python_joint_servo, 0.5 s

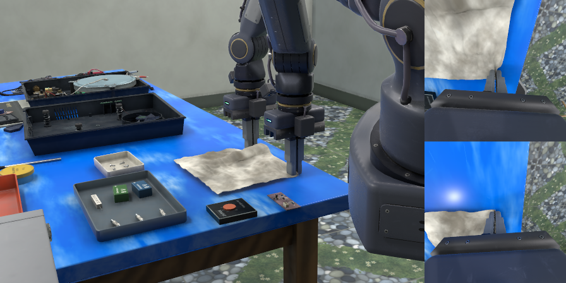R joints 8 54 -19 97 -8 25 30, 459 -333 13, 0 0 -100, -66 -75 0, 2. L joints -42 84 17 77 -47 45 45, 329 -221 13, 1 0 -100, -66 -75 0, 3. Torso joints 415. Camera 70 742 389, 39 -87 -30, -92 -40 -5
right.servo_j([0.143, 0.937, -0.337, 1.687, -0.139, 0.431, 0.517])
right.gripper.move(0.002)
left.servo_j([-0.727, 1.469, 0.303, 1.339, -0.816, 0.794, 0.785])
left.gripper.move(0.003)
torso.move(0.415)

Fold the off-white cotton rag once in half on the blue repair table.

right.servo_j([0.026, 0.857, -0.356, 1.659, -0.130, 0.573, 0.579])
left.servo_j([-0.652, 1.331, 0.343, 1.425, -0.813, 0.860, 0.737])
left.gripper.move(0.006)
